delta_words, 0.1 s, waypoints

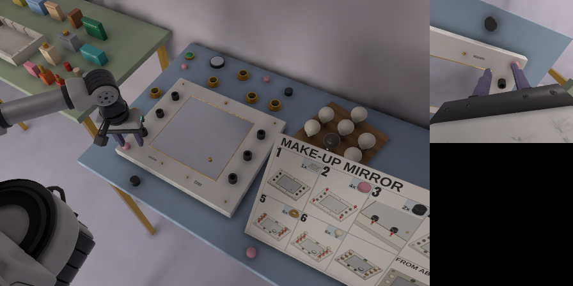R -280 700 475, 0 100 1, -100 0 2, 44. Base. Camera 787, -5 83 55, 100 6 0

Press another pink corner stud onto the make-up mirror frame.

R right 64 up 2 near 39 cw 5 B499500500
